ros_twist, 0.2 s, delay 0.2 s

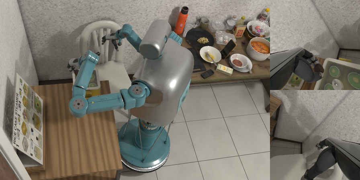R 480 -200 132, 0 0 -100, 100 0 0, 96, tips 15 -12 123, 21 106 124, 4 106 125. L 488 191 254, 1 -1 -100, -99 -11 -1, 26, tips 16 -23 125, 25 -64 126, 7 -64 126. Base. Camera -186 1049 1624, 18 -55 -81, -88 -46 12

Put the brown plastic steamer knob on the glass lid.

right_twist: {linear: {x: 0.000, y: 0.000, z: 0.000}, angular: {x: 0.00, y: 0.00, z: 0.00}}
right_gripper: {position: 0.096}
right_thumb: {thumb_x: 0.000, thumb_y: 0.000, thumb_z: 0.000}
right_index: {index_x: 0.000, index_y: 0.000, index_z: 0.000}
right_middle: {middle_x: 0.000, middle_y: 0.000, middle_z: 0.000}
left_twist: {linear: {x: -0.057, y: -0.020, z: -0.002}, angular: {x: 0.03, y: 0.04, z: 0.04}}
left_gripper: {position: 0.011}
left_thumb: {thumb_x: 0.000, thumb_y: 0.000, thumb_z: 0.000}
left_index: {index_x: 0.000, index_y: 0.000, index_z: 0.000}
left_middle: {middle_x: 0.000, middle_y: 0.000, middle_z: 0.000}
cmd_vel: {linear: {x: 0.000, y: 0.000}, angular: {z: 0.00}}
